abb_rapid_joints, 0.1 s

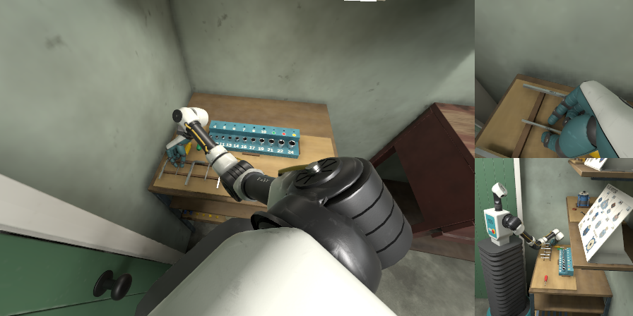R joints 32 6 71 46 -95 -20, 508 -136 29, -44 34 -83, 77 62 -15, 4, tips 15 33 125, 16 60 125, 7 43 75, -10 40 66, -22 39 59. Torso joints 447. Base. Head -43 55. Camera 44 -52 659, 42 -38 -82, -68 -74 0
MoveAbsJ [32.3,6.0,71.3,46.0,-95.3,-20.4], vmax, fine, tool0;
g_MoveTo 4.0;
Set_thumb [15.2,32.6,124.6];
Set_index [15.8,59.8,124.9];
Set_middle [6.5,43.4,74.7];
Set_ring [-9.8,40.2,66.0];
Set_little [-21.5,39.1,59.3];
Set_torso [447.2];
Set_base [0.0,0.0,0.0];
Set_head [-42.7,55.4];

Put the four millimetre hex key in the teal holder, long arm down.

MoveAbsJ [32.3,6.0,71.1,45.8,-95.2,-20.4], vmax, fine, tool0;
g_MoveTo 0.0;
Set_thumb [15.2,38.6,124.6];
Set_index [15.8,56.8,125.9];
Set_middle [6.5,43.5,74.8];
Set_ring [-9.9,40.2,66.7];
Set_little [-20.5,39.1,59.5];
Set_base [0.1,0.0,0.0];
Set_head [-42.6,55.2];
